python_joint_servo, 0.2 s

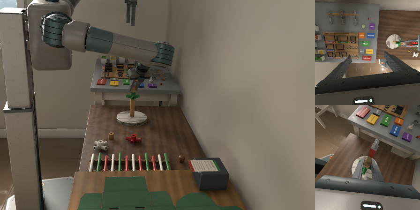R joints 82 16 -107 104 85 -38 -13, 489 144 209, -10 57 -82, 99 17 0, 26. L joints 140 64 -124 96 111 -99 27, 534 491 550, 0 0 -100, 0 -100 0, 128. Torso joints 801. Base. Camera 82 -1501 803, 30 87 -38, 95 -30 8
right.servo_j([1.429, 0.276, -1.874, 1.816, 1.476, -0.669, -0.224])
right.gripper.move(0.026)
left.servo_j([2.435, 1.119, -2.167, 1.675, 1.935, -1.736, 0.477])
left.gripper.move(0.128)
torso.move(0.801)
base.move(0.000, 0.000, 0.000)

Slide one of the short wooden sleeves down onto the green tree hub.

right.servo_j([1.419, 0.273, -1.881, 1.809, 1.463, -0.667, -0.225])
right.gripper.move(0.046)
